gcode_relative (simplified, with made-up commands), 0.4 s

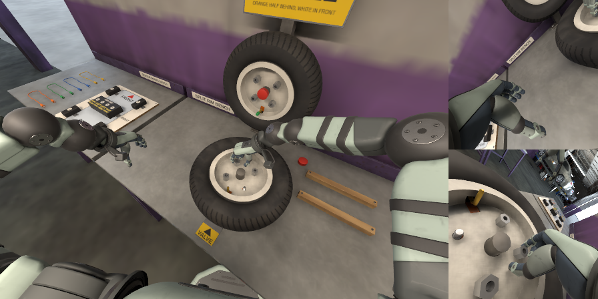R 517 15 108, 0 0 -100, 16 99 0, 20, tips 13 20 105, 12 69 106, 5 37 62, -9 34 56. L 432 363 197, -1 1 -100, -100 6 1, 70, tips 13 2 105, 18 -81 105, 3 -81 105, -10 -81 102. Base. Camera 130 17 636, 64 10 -76, 16 -99 0

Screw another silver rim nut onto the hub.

T1 G91 G1 X12.2 Y6.1 Z0.0 A0.0 B0.0 C0.0 S8.2
T1 M100 (index) 1.2 -7.1 -2.4
T2 G91 G1 X0.0 Y0.0 Z0.0 A0.0 B0.0 C0.0 S69.9
